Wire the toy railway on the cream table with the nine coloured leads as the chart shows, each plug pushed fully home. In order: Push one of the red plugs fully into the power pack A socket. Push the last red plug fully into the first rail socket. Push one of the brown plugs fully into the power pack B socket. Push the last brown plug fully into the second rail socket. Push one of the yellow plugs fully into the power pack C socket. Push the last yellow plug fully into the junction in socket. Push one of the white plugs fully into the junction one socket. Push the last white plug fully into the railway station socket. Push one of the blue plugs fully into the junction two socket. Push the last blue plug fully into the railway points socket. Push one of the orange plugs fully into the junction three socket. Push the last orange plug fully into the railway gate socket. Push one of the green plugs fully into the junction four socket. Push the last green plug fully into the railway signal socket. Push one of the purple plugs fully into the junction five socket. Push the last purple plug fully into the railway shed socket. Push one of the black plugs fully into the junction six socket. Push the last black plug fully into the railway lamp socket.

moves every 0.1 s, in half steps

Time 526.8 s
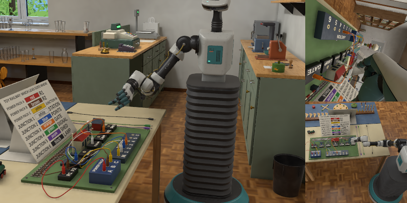C516 R456630680421550465540499408066t515490623i515599626m506544574r490540566l479539560e500630790

R513488505503510469500t500506501i500498500
R516488504505512465500t500509502i500497501
R518488505504512463500t500506500i500502499
R518488505504512463500t500504500
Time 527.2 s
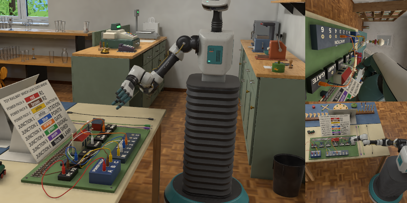C516 R459629681432568473531493405055t515499625i515594627m506544574r490540566l479539560e497627787

R515488506504512463500i500497498
R513488505506510464500t500503500i500498499
R513488505506510464500t500504500i500497500
R513490505504512463500i500495500
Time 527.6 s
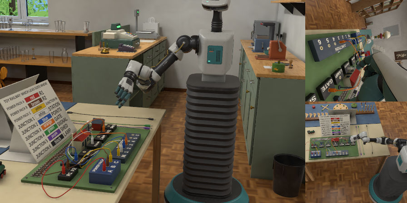C516 R462629682448583479523490403052t515501625i515593625m506544574r490540566l479539560e493623785

R515490506504512463500t500504500
R512490507504512463500t500504500
R512490507506512464500t500509500i500495500
R513490505504512463500t500503500i500495500
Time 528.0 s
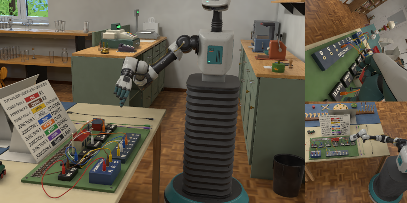C516 R465628683472595486510488401043t515508625i515587625m506544574r490540566l479539560e488618784

R513492505504510463500t500508500i500495500
R513490505504510463500t500503500i500495500
R510490506504512463500t500508500i500495500
R512492507504512463500t500502500i500495500
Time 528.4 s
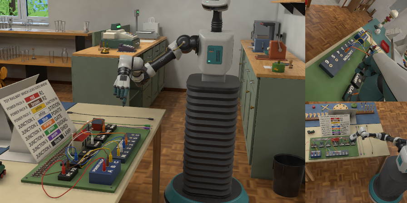C516 R468627684497599490499490401033t515514625i516580625m506544574r490540566l479539560e484612785

R513494505504512461500t500507500i500490500
R513494505506512464500t500503500i500495500
R513492505506512464500t500509500i500495500
R512492507503510465500t500504500i500495500
